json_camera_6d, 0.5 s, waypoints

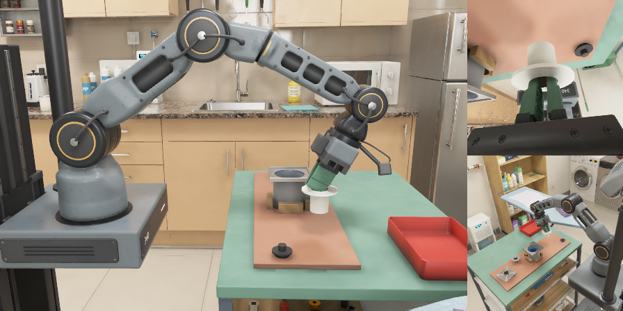R 172 58 852, -46 86 23, -5 24 -97, 9. Base. Camera 399, -1 -97 -25
{"arm": {"position": [0.172, 0.058, 0.852], "rotation": [0.886, 0.458, 0.070, -0.047, 0.239, -0.970], "gripper": 0.009}, "base": [0.000, 0.000, 0.000]}

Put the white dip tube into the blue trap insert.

{"arm": {"position": [0.149, -0.016, 0.948], "rotation": [0.891, 0.449, 0.070, -0.045, 0.241, -0.969], "gripper": 0.013}, "base": [0.000, 0.000, 0.000]}
